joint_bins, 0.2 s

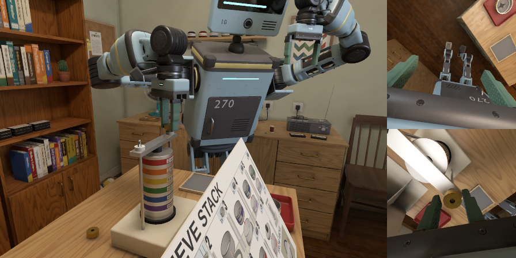R joints 118 65 -80 104 -84 105 -70, 465 -375 276, 0 0 -100, -94 -35 0, 37. L joints 137 32 -66 109 125 -115 90, 340 136 455, 0 0 -100, 0 -100 0, 110. Torso joints 445. Base. Camera 1064 -498 421, -92 29 -25, 30 95 2

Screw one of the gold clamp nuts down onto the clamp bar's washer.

123 128 134 128 126 130 43 86 128 128 128 128 128 128 128 255 128 128 128 128
